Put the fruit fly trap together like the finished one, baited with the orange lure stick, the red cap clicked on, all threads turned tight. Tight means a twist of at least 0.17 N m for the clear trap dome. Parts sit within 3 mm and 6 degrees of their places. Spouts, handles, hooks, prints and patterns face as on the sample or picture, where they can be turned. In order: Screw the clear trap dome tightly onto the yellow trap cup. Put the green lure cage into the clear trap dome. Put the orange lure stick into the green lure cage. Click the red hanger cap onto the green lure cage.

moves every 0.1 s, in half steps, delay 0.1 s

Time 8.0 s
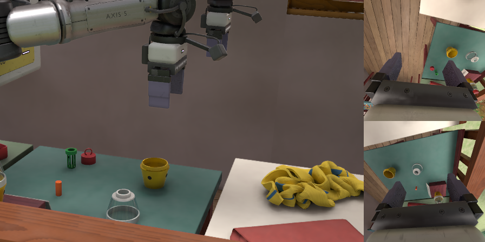C520 R494582499500600500477500403094e421548465 L526582616500600500476500403094e483549684

hold
B495500500
B484500500
B473500500
B471500500
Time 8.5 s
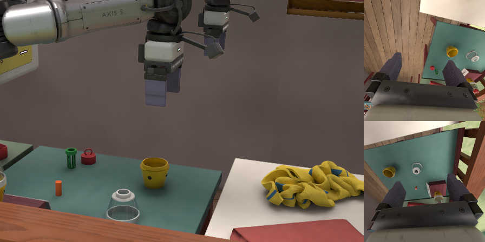C520 R491582500500600500476500403094e418548466 L523582617500600500476500403094e480549685

B482500500
hold
hold
hold
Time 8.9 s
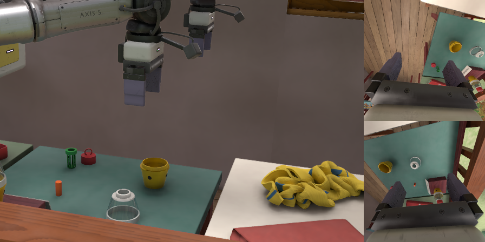C520 R484583501500600500477500403094e410548468 L515582618500600500476500403094e472549687

hold
hold
hold
hold
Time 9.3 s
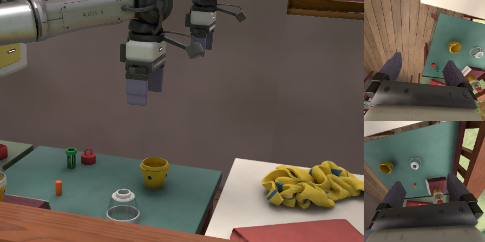C520 R484583501500600500477500403094e411548467 L516582618500600500476500403094e473549687

hold
hold
R500500500500454500500 L498514488501496506500
R500500500500408500500 L496528474502490512497
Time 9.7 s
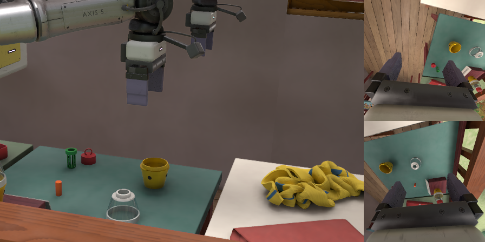C520 R484582501500600500480500402094e411548467 L516583618499600500477500403094e473549687

R500500498500392500500e502506500 L491540465503484520500
R500500498500392500500 L489544463504480526500
R500500500500390500500 L489546463504478530500
R500500500500390500500e500502500 L489546461502478530500
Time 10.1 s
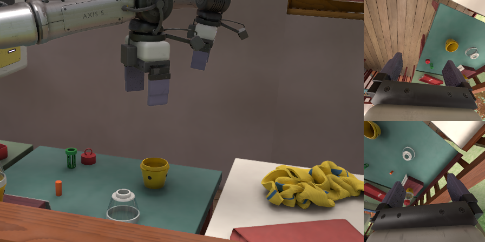C520 R484583501500600500557500418094e411549467 L514591611483599501489500401091e476553679

R500500500500390500500 L487548461500476530500
R500500500500390500500 L487550461500476530500
R500500502500390500500 L487548461498476531500
R500500500500392500500e500500500 L486546459496476531500
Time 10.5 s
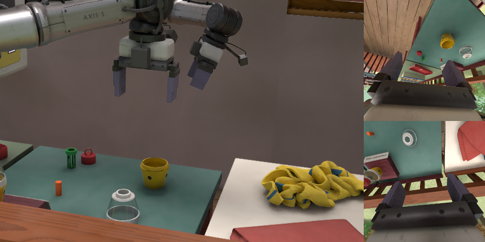C520 R484583501500600500599500486094e411551467 L511602602461592497507500400091e478561669

R500500500500392500500 L485548462496476531500
R500500500500390500500 L483548462494478529500
R500500500500390500500 L483548462492478529500
R498504502500396500500e500500500 L485548464492476529500
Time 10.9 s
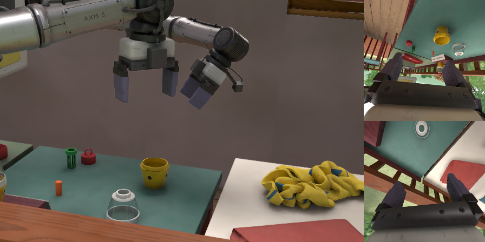C520 R484582501500600500578500562094e411552467 L508612594442580486524500403091e479570661

R494518513500430500500 L483550464490476530500e495544480
R487534526500466500460 L483548464488476528500e492546487
R481556541500476500460 L483548464487476526500
R478570547500468500460 L481548466487476526500
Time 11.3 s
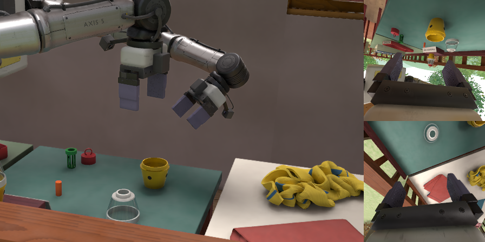C520 R482588505500600500543500590094e411553467 L504622586431565468541500409091e477581656

R476582548500464500500 L479548469485476526500
R478586545502464500500 L481548468483476527500
R479590541502464500460 L482546470483478525500
R483592535500462500500 L482540474485480520500
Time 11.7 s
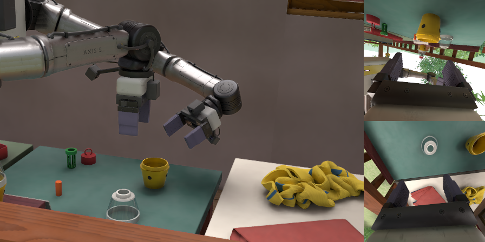C520 R478606515500600500517500599073e412561467 L500633579427545449557500418091e474593655

R486596530500462500500e507540507 L485532482488486514500
R489596526500464500500e507536507 L490524489491490509500
R492588517500466500500 L495516491
R493578511500470500500 L495514495498498502500
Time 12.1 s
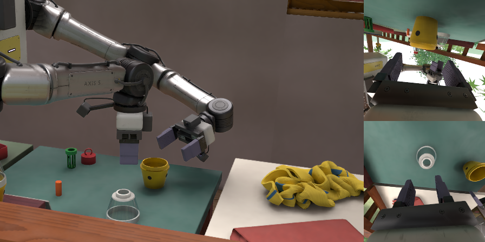C520 R475626521500600499489501599047e413570468 L497639575428534439565500424091e471602655

R497558506502480500500 L497506496
R500542502500488500500 L498506498
R502524500
R500514500
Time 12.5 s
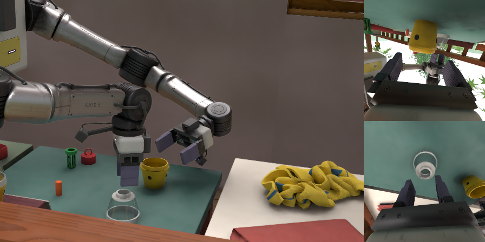C520 R474638523500600499475500597047e414577469 L496641574428533439565500424091e470604654

R500508500
R500504500
hold
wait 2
R492514501 L491514495
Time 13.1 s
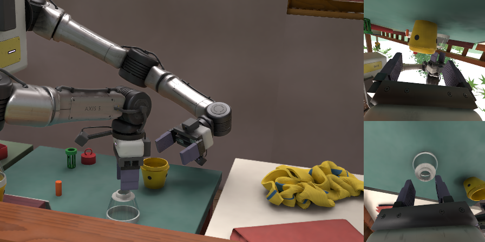C520 R474640523500600499476500597047e414578470 L496641574428533439565500424091e470604654

R484528504502498500500 L482528488
R486534502 L474538485e491514493
R494530501500500500500 L472538486
R500518500 L474538485
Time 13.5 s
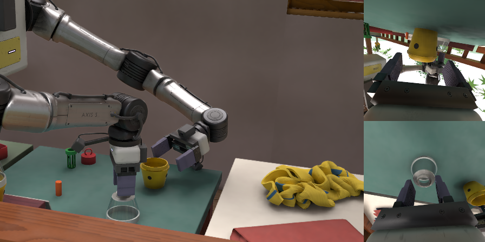C520 R472644523500600500475500597047e413580469 L493646572428533439565500424091e469606654

L476536485
L480530485
L484526488
L491514493
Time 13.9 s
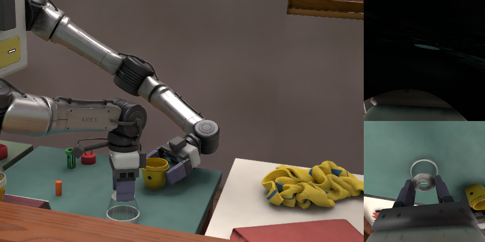C520 R472647523500600500475500597047e413581470 L488653569428533439565500424091e466610652

hold
hold
R500500500500500500484 L500500500500500500475
L500500500
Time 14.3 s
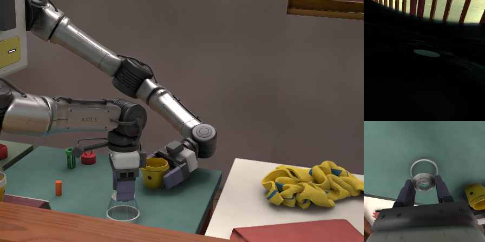C520 R472647523500600500475500597047e413581470 L487655568428533439565500424091e466611651

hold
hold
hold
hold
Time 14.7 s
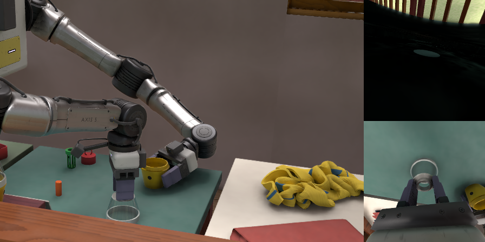C520 R472647523500600500475500597034e413581470 L487655568428533439565500424071e466611651

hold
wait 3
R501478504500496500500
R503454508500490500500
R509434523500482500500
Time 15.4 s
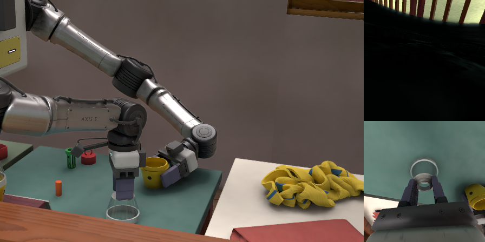C520 R472645524500600500474500597033e413580470 L487655568428533439565500424068e466611651

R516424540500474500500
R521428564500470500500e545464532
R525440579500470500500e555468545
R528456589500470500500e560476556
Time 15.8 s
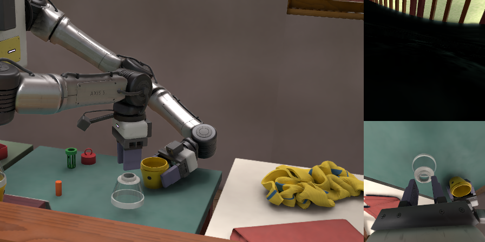C520 R475630532500600500457500591031e419574473 L487655568428533439565500424068e466611651

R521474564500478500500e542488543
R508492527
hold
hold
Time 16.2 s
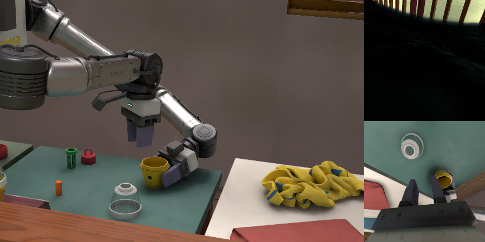C520 R479624545500600500444500583031e428570481 L487655569428533439565500424068e466612651

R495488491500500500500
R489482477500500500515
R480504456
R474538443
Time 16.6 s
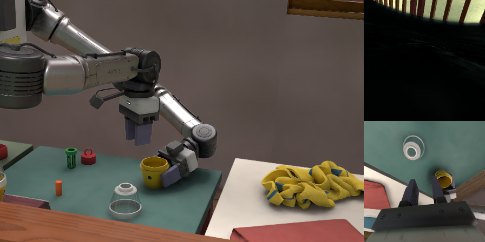C520 R478622543500600500444500583031e426569479 L487655569428533439565500424068e466611651

R475562449
R481566462
R489556479
R495540491
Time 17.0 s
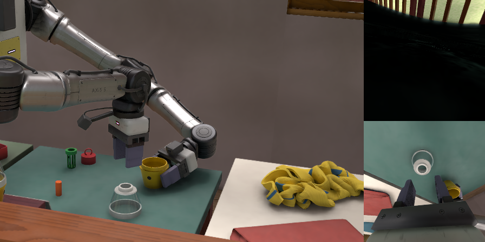C520 R473633532500600500444500583046e418575473 L487655568428533439565500424068e466612651

R499524496
R500514498
R500508500
hold
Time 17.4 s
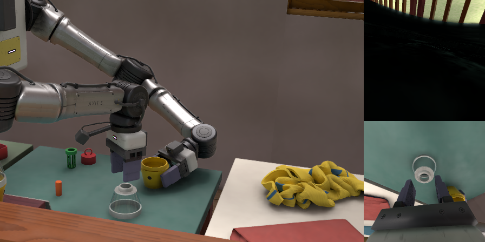C520 R472639531500600500444500583046e417578472 L487655568428533439565500424068e466611651

R500502500
hold
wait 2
R502516500
R504530501
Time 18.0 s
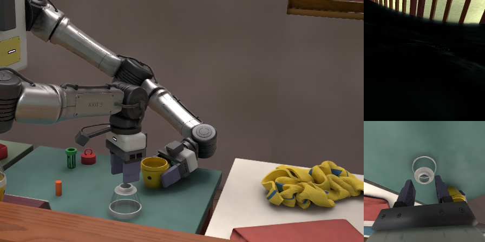C520 R472639531500600500444500583046e417578472 L487655568428533439565500424068e466612651

R502534502
R502526502500498500500
R500516500
hold
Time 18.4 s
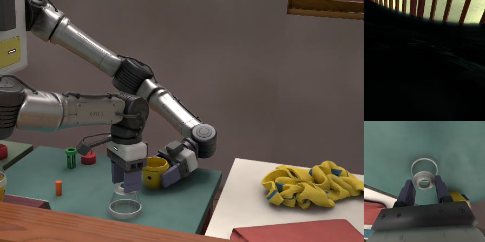C520 R473646531500600500444500583046e418581473 L487655569428533439565500424068e466612651

hold
R500500500500500500484
hold
hold
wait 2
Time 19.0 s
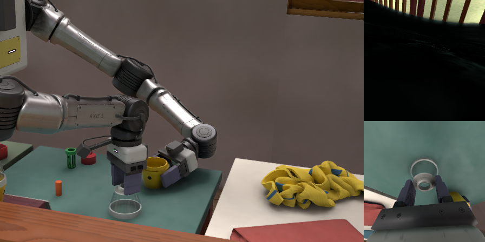C520 R473647531500600500443500582046e418582473 L487655568428533439565500424068e466612651

hold
hold
hold
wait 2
R503476504500498500500e504482499
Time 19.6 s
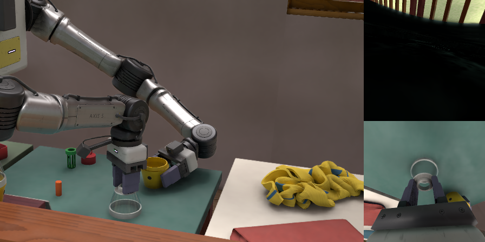C520 R472647531500600500443500582033e418582473 L487655568428533439565500424068e466612651

R505450509500496500500e508466499
R511426523500492500500
R516418542500488500500
R525422565500484500500
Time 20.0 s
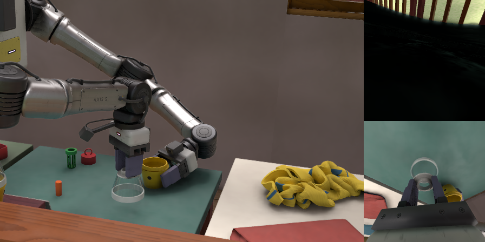C520 R474635535500600500440500580033e420576474 L487655568428533439565500424068e466612651

R532438582500484500500
R537456594500484500500
R538476598500486500500
R537494592500486500500
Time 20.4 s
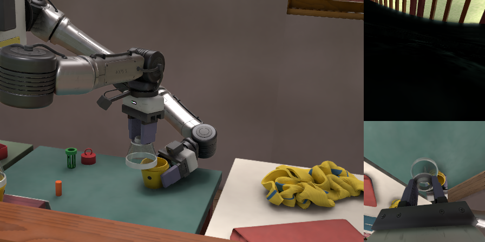C520 R481623553500600500431500572033e431571485 L487655568428533439565500424068e466612651

R531510580500488500500e542502569
R520520556500492500500
R513522533502494500500
R506520513
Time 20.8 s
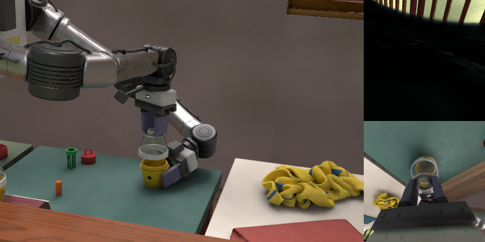C520 R487625568499600500425500567033e441571500 L487655569428533439565500424068e466612651

R503514506
R500510500
R500506500
hold
